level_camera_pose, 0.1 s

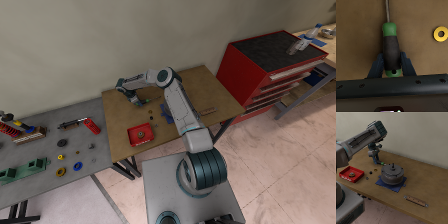R -210 782 622, 31 94 14, 41 0 -91, 33. Base. Head -12 55. Camera 797, 0 82 57, 100 0 0
R448695406531594514541500409033 B500500500 E500500

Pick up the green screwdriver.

R448694406529595513541499409030
